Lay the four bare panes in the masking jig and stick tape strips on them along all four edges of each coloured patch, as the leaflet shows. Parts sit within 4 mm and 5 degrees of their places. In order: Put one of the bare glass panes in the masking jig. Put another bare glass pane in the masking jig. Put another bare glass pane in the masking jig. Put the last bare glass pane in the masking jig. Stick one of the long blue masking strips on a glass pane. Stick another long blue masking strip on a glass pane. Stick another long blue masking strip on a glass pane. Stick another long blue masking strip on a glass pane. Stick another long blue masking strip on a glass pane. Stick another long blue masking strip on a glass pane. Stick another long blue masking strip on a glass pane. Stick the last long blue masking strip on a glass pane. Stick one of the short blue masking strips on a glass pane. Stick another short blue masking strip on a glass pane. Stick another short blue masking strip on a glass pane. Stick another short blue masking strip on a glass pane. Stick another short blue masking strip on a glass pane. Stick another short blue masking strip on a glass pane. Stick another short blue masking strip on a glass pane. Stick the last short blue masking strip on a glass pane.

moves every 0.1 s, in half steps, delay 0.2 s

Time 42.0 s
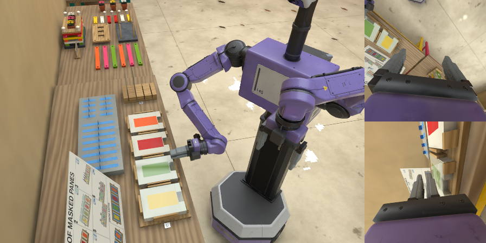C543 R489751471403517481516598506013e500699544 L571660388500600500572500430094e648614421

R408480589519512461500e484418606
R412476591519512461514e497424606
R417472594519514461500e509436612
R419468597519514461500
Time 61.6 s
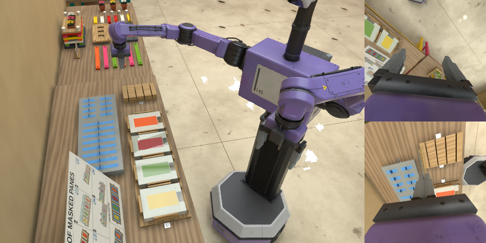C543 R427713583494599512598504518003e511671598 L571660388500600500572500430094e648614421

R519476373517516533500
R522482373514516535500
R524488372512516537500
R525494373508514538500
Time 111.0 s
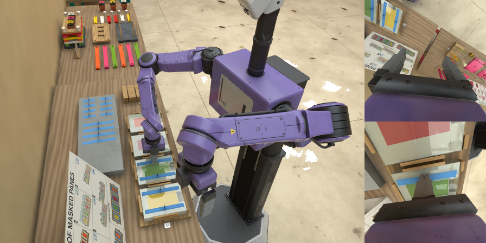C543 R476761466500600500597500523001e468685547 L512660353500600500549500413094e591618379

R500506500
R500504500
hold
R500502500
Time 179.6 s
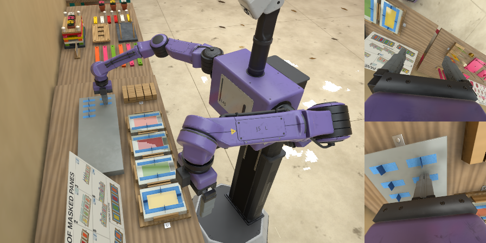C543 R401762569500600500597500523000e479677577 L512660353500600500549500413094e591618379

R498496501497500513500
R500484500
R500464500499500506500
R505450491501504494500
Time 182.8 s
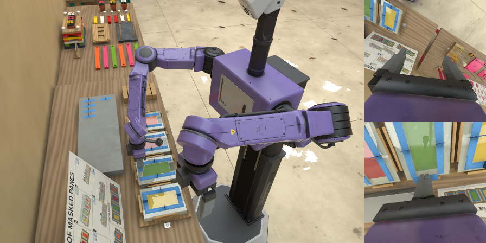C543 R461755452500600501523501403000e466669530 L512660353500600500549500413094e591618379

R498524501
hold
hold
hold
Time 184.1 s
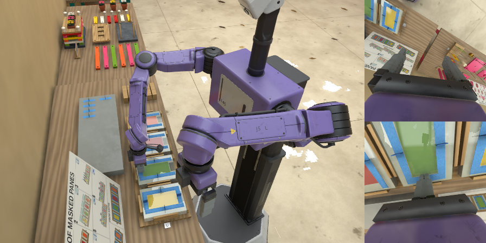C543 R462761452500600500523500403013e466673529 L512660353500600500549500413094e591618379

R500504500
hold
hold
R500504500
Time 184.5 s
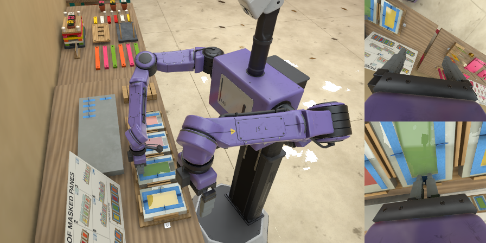C543 R462762452500600500523499403014e466674529 L512660353500600500549500413094e591618379

hold
hold
R500500500
R500498500500500500487
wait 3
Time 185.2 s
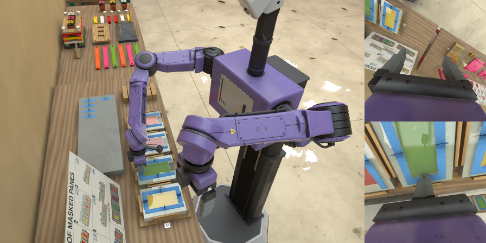C543 R462762452500600500523500403001e466673529 L512660353500600500549500413094e591618379

hold
R500496500
R500494500
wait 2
R501498502
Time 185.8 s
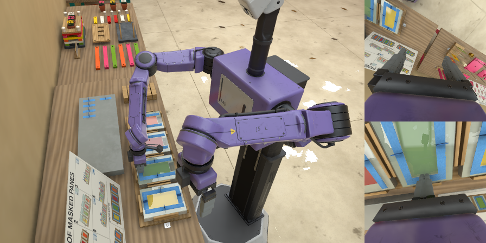C543 R462761452500600500523500403000e466673529 L512660353500600500549500413094e591618379

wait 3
R500502500
R500504500
hold
R500502500500500500518
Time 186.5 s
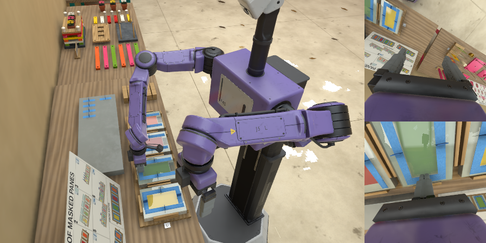C543 R462761452500600499523500403000e466673529 L512660353500600500549500413094e591618379

hold
hold
hold
R501496502
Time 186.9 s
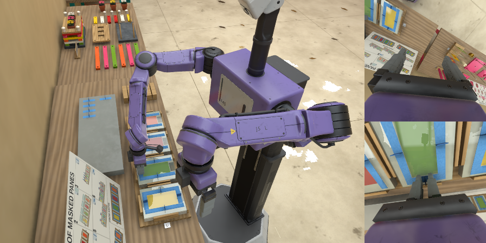C543 R462762452500600500523500403018e466673529 L512660353500600500549500413094e591618379

R501482502
R500462503
R495452512500496500500e498480520
R487454529500490500500
R472470557500480500500
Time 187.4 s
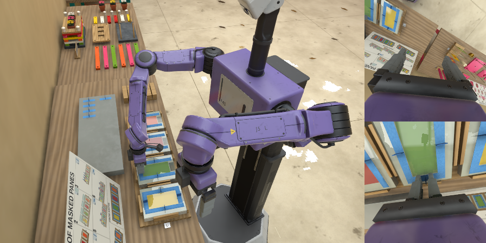C543 R462758452500600499523500403018e466670531 L512660353500600500549500413094e591618379

R460486580500472500500e502498578
R449498602502464499500e508506595
R445502613502462499500e513512598
R443504617502460499500e520508600
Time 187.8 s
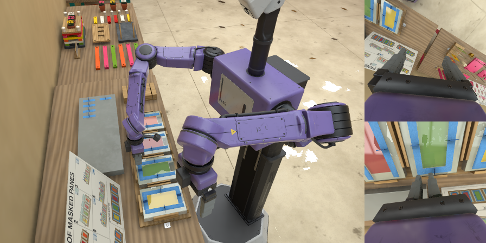C543 R457753462499600499535499406018e466669543 L512660353500600500549500413094e591618379

R443504617500458500500e525508596
R443504617501458502500e530506590
R443502617501458502500e533508581
R443502617503460500500e536506579
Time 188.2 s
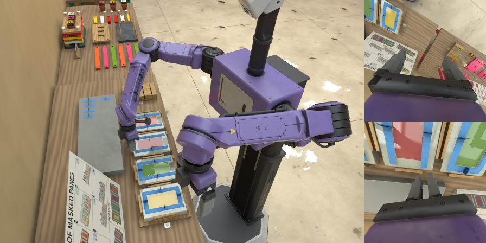C543 R446753483500600499557499418018e470671561 L512660353500600500549500413094e591618379

R443502617502460499500e537506570
R443502617500460500500e538508562
R443502617500458500500
R443504617501458502500
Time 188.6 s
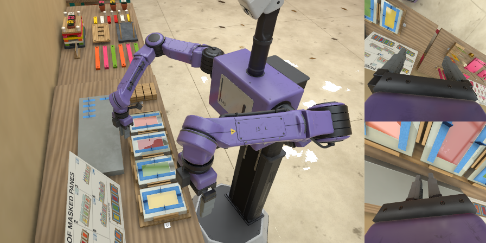C543 R438754501500600500574500432018e475672571 L512660353500600500549500413094e591618379

R443504617501458502500
R442502615501460502500
R440502616500460500500
R443502617502458499500
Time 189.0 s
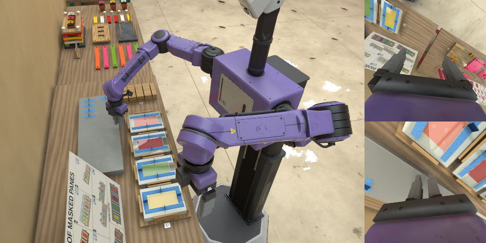C543 R428754521500600499588500453018e481673580 L512660353500600500549500413094e591618379

R443504617500458500500
R443502617501458502500
R443502617501460502500
R443502617501458502500e494512492
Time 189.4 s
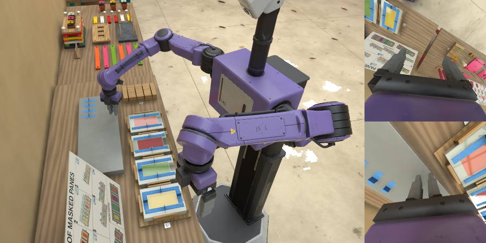C543 R416755544501600499598499480018e485673584 L512660353500600500549500413094e591618379

R443502617501458502500
R445504610501460502500
R449502602501464502500
R460502580501472502500
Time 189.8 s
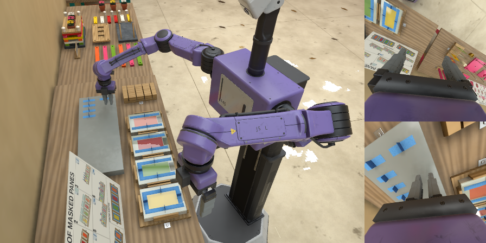C543 R407755563501600499600499502018e484674583 L512660353500600500549500413094e591618379

R472500557501478502500
R484500528
R493500511
hold
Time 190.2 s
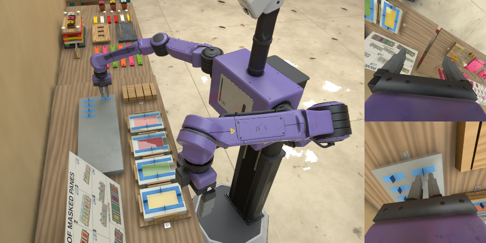C543 R400756578501600499598499521018e480676578 L512660354500600500549500413094e591618379

hold
R500514500
R498526501
R500534500
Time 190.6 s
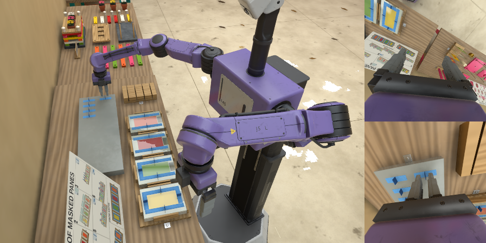C543 R399756580500600500597500523018e479677577 L512660353500600500549500413094e591618379

R498530501
R499520498
R500510500500500500482
hold
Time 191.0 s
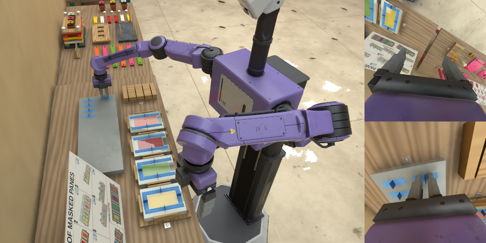C543 R399761580500600500597500523018e478679574 L512660353500600500549500413094e591618379

R499502498
hold
R500500500500500503500
R498498501499500508500
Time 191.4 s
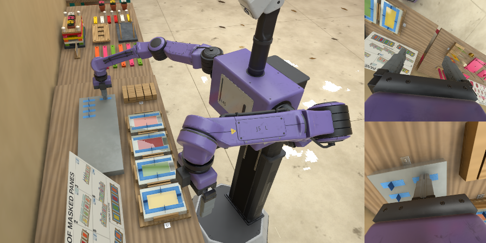C543 R399762580500600500597500523000e477680574 L512660353500600500549500413094e591618379

R500492500497500513500
R500474500
R503456497500502500500
R511448485502506493500
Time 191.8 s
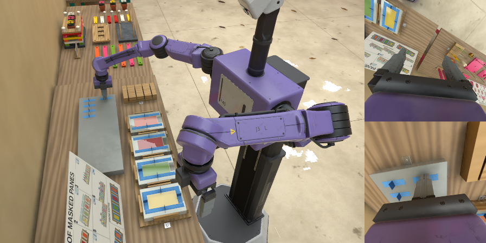C543 R399761580495600499597505523000e481677579 L512660353500600500549500413094e591618379

R525452467502512490500
R547468441501522492500
R566484420501530494500
R581496403500536497500
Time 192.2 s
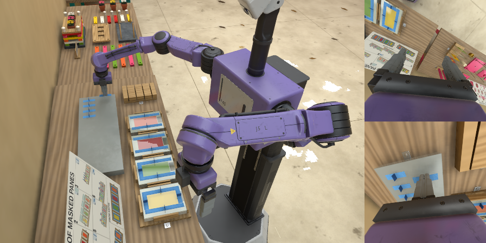C543 R402752575499600500599501517000e483674583 L512660353500600500549500413094e591618379

R587500395499540498500
R588500389499542498500
R588500389499542498500
R588500389499540498500
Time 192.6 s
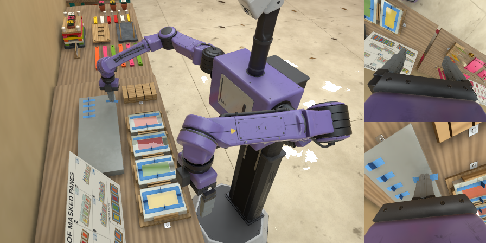C543 R417752557499600501600501493000e490672590 L512660354500600500549500413094e591618379

R589500391499540498500
R589500391499540498500
R589500391499542498500
R589500391499542498500e483506486 Le499500498
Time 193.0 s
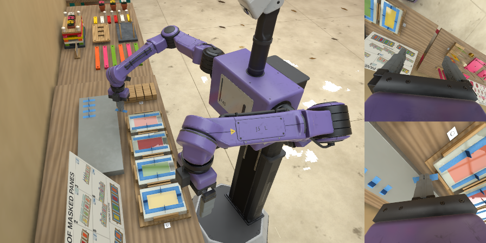C543 R432752538499600501595501469000e492672591 L512660353500600500549500413094e591618379

R589500391499542498500
R590502389499540498500
R588500389499540498500
R588500389499540498500
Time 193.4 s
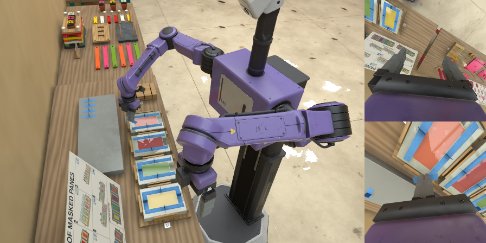C543 R445751521499600501586501449000e490673589 L512660353500600500549500413094e591618379

R587500392499540498500
R587500392499540498500
R587500392499542498500e446502422
R587498392499542498500e445502405
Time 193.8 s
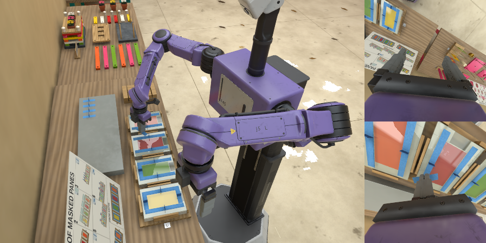C543 R463752500500600500569500427000e480672578 L512660353500600500549500413094e591618379

R587498392500542500500e448502395
R587498392500540500500e451494387
R587500392498540501500e459494378
R584500395497540500500e470494375
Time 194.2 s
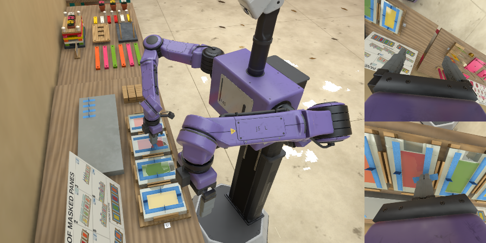C543 R476751483500600501551501414000e472672565 L512660353500600500549500413094e591618379

R579504401499538498500e481502379
R562516421499530498500
R544534446499520498500
R521546472
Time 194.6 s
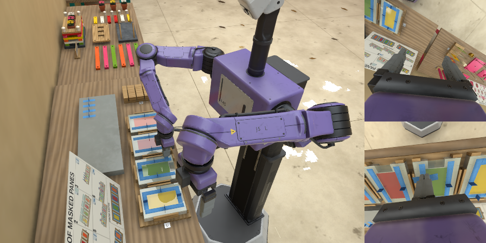C543 R491752465500600501529501404000e466671543 L512660353500600500549500413094e591618379

R508548488497504500500
R500532497
R500516500
hold
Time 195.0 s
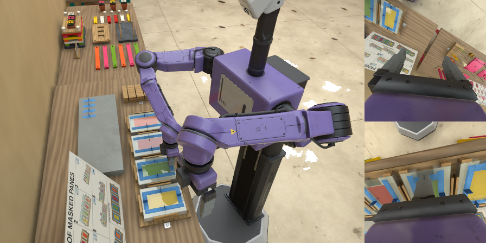C543 R495760459500600500523500403000e466676533 L512660353500600500549500413094e591618379

hold
hold
R498502501
R501504502
R501506502
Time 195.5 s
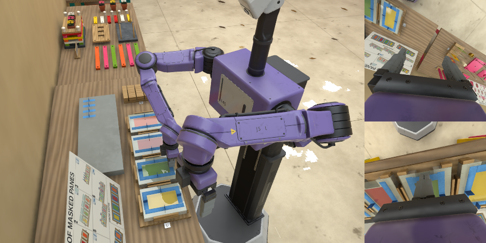C543 R495760459500600500523500403000e466676533 L512660353500600500549500413094e591618379

hold
hold
R500502500500500500513
R500502500
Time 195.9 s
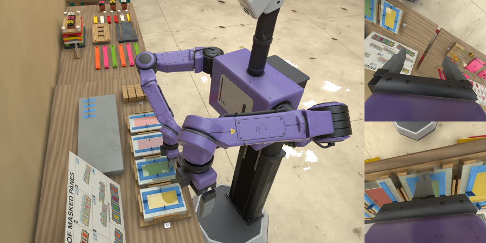C543 R495761460500600500523500403000e466676533 L512660353500600500549500413094e591618379

R500504500
R500504500e502510499
hold
R500502500
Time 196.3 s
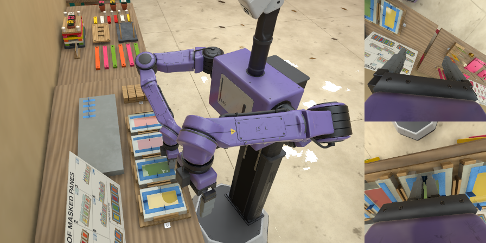C543 R495762460500600500523500403013e466676533 L512660353500600500549500413094e591618379

R500504500
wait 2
R500500500
R500498500500500500486
hold
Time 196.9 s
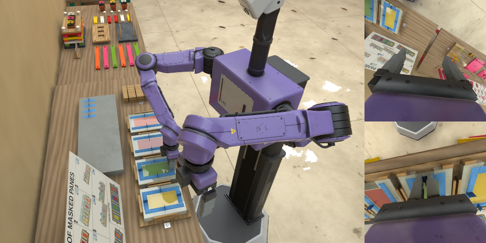C543 R495762460500600500523500403014e466677533 L512660353500600500549500413094e591618379

hold
hold
hold
R501496502
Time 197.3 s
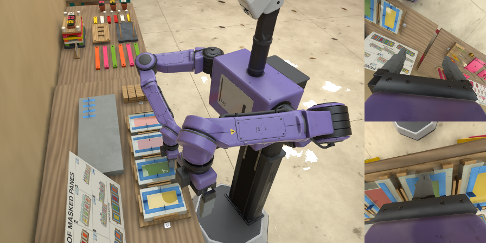C543 R495762460500600500523500403000e466677533 L512660353500600500549500413094e591618379

hold
R500496500
R500496500
hold
hold
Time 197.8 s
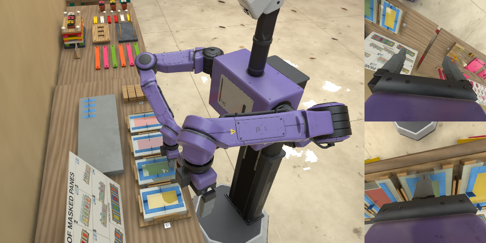C543 R495761460500600500523500403000e466677533 L512660353500600500549500413094e591618379

hold
R500502500
R500504500
R500504500
R500502500500500500518
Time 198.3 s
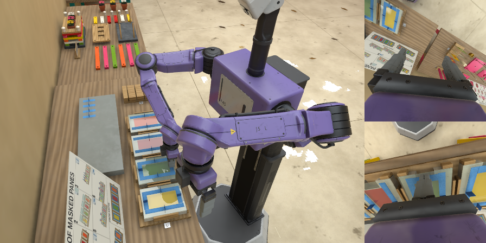C543 R495761460500600500523500403000e466677533 L512660353500600500549500413094e591618379

hold
hold
hold
R500498500
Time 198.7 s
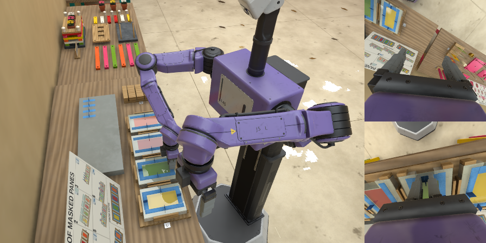C543 R495762460500600500523500403019e466677533 L512660353500600500549500413094e591618379

R500486500
R500470500
R500450500e499476506
R500440500e499470506
R500444500e498472510
R501458502
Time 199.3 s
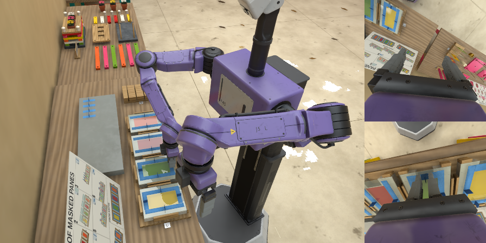C543 R495756460500600500523500403018e466673534 L512660353500600500549500413094e591618379

R501476502
hold
hold
hold
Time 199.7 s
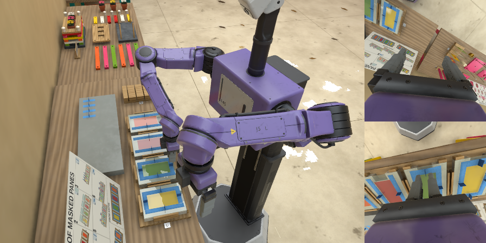C543 R495749460500600500523500403018e466670535 L512660353500600500549500413094e591618379

hold
B500500505
B501500514
B502500525
R500500497 L503500497 B503500535
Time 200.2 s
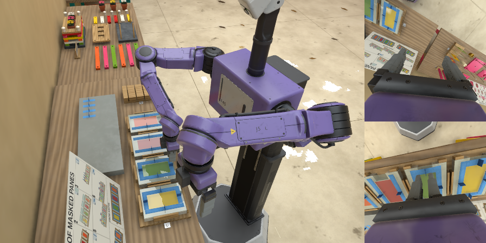C543 R495749459500600500524500403018e465670533 L513660353500600500550500413094e592618379

B503500544
L503500497 B503500553
R502498499 B504500561
L503500500 B504500569
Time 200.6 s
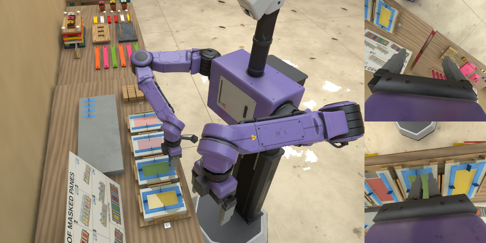C543 R498749449500600500534500406018e460670518 L527660346500600500559500419094e604618380

L504500499 B505500575
R502500499 B505500579
B506500583
B506501586
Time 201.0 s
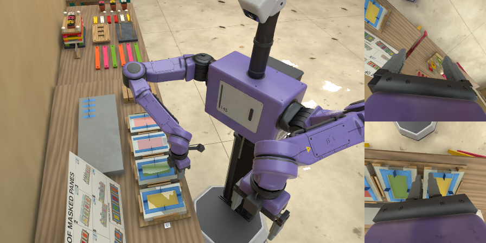C543 R506749432500600500552500414018e455670491 L555660336500600500573500432094e625618385

B506501587
B505501586
B505501584
B505501582
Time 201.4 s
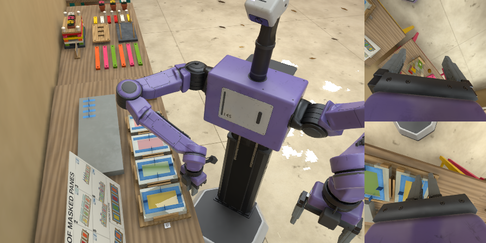C543 R521749414500600500571500429018e457670458 L591660332500600500588500452094e647618397

B505501579
R500500500 B505501573
B505501567
B504501559
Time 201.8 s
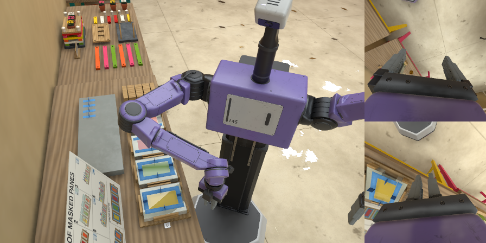C543 R536749402500600500583500445018e463670436 L621660336500600500596500470094e661618409

R498500501 L497498500 B503500551
B502500542
L496498501 B502500533
B501500523
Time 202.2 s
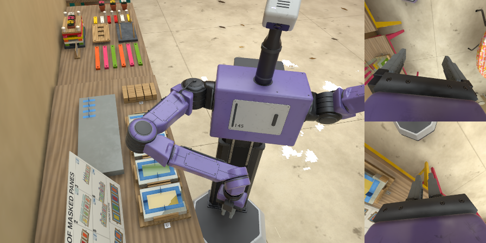C543 R552749393500600500592500461018e475670411 L648660344500600500599500489094e674618424

R497500500 B501500512
L496500498 B497500507
B490500515
B480500531
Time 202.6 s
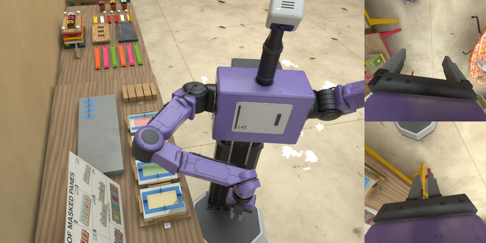C543 R557749391500600500594500467018e478670407 L656660348500600500600500494094e677618428

L505496509 B471499549
B463498563
R505496506 L509498511 B456497573
L504498507 B452497578
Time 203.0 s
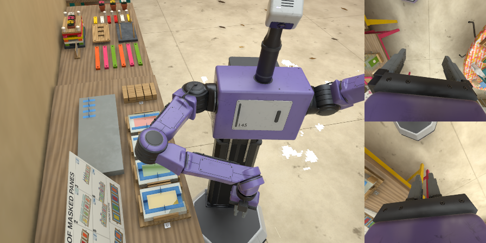C543 R562749396500600501596500473018e483670407 L663660359500600501600500501094e680618441

B451496579
B452496578
B455497573
R500500500 B460497563
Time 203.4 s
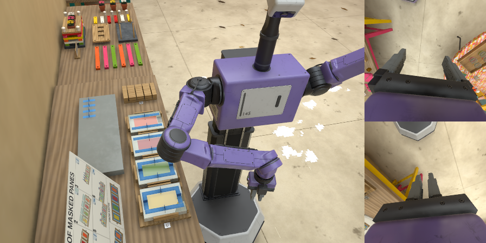C543 R583749416500600500600500496018e505670408 L690660405500600500597500524094e686618493

B468498552
L498502494 B477498537
R498502494 L497502490 B487499519
B494499503
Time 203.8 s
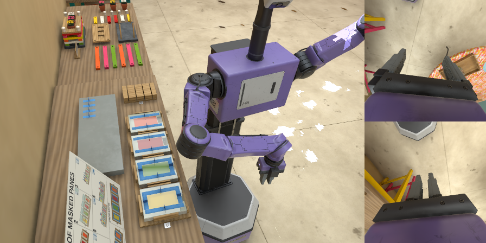C543 R593749432500600500599500512018e515670411 L700660437500600500592500539094e684618518

L498502488 B494499490
B489499478
R497500503 L496498501 B481500467
R495496507 B474500456
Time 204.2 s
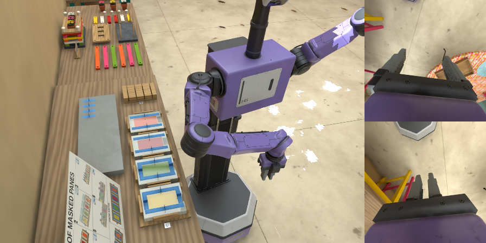C543 R593749436500600500599500514018e514670415 L700660442500600500591500541094e681618524

L492496506 B468501446
R494498502 B463501437
L497500497 B458502429
B454503423
